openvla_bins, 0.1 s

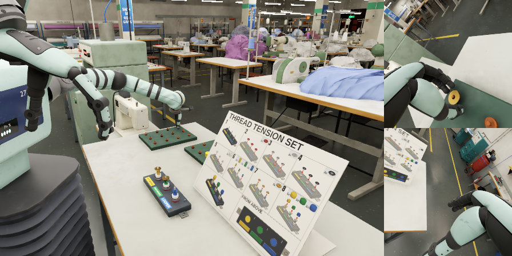R -153 -3 314, 1 93 37, 99 5 -14, 81, tips 13 -10 103, 18 89 104, 3 90 105. L -77 -13 1404, 1 92 39, 11 38 -92, 31, tips 13 -17 105, 20 -61 105, 5 -61 105. Base. Camera 1336, -1 -93 -37

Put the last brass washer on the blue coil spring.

128 128 128 128 128 128 255 128 128 128 128 128 128 128 128 128 128 128 128 128 128 128 92 128 126 128 128 129 128 128 129 128 128 128 128
